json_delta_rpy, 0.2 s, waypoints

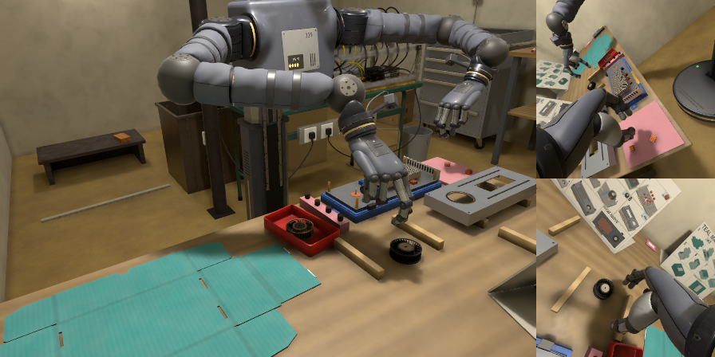R 622 -179 99, -1 0 -100, 100 -4 -1, 72, tips 15 3 124, 24 90 125, 7 90 126, -10 40 66, -21 39 59. L 459 234 116, 0 0 -100, 2 100 0, 21, tips 15 -29 124, 24 -65 125, 7 -64 125, -10 -40 66, -22 -39 60. Base. Camera 1061 -686 468, -78 46 -43, 53 85 -4

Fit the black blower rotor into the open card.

{"right": {"position": {"x": 30.0, "y": 20.5, "z": -4.2}, "rotation": {"roll": 0.0, "pitch": -0.3, "yaw": 0.9}, "grip": 0.76, "thumb": {"thumb_x": 0.1, "thumb_y": 0.1, "thumb_z": 0.0}, "index": {"index_x": 0.0, "index_y": 0.2, "index_z": 0.0}, "middle": {"middle_x": 0.0, "middle_y": -0.1, "middle_z": 0.0}, "ring": {"ring_x": 0.0, "ring_y": 0.0, "ring_z": -0.5}, "little": {"little_x": 0.7, "little_y": 0.1, "little_z": -0.5}}, "left": {"position": {"x": -0.1, "y": 0.1, "z": -0.6}, "thumb": {"thumb_x": 0.0, "thumb_y": -0.1, "thumb_z": 0.0}, "middle": {"middle_x": 0.0, "middle_y": 0.1, "middle_z": 0.0}, "ring": {"ring_x": 0.0, "ring_y": -0.1, "ring_z": -0.8}, "little": {"little_x": 0.2, "little_y": 0.0, "little_z": 0.1}}}
